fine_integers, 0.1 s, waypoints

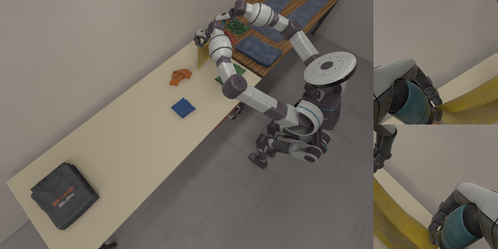R 991 -96 1096, 4 2 -100, 97 26 4, 0, tips 22 52 151, 30 67 153, 6 68 153. L 990 122 1092, 3 0 -100, -100 0 -3, 0, tips 21 -50 151, 29 -71 154, 6 -70 153. Base. Camera 270 1105 2178, 27 -33 -90, -74 -68 2
99147,-9581,109615,19011,24788,577,0,2170,5240,15109,3007,6669,15289,575,6844,15273,99016,12198,109216,-22016,22053,-309,16,2088,-4963,15133,2934,-7064,15370,610,-6974,15326,0,0,0

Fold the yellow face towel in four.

99093,-9468,109564,19010,24788,578,8,2286,5595,14946,2996,6492,15233,588,6797,15314,99005,12232,109241,-21919,22138,-224,85,2211,-5544,14945,2911,-6542,15190,619,-6923,15334,-74,50,4
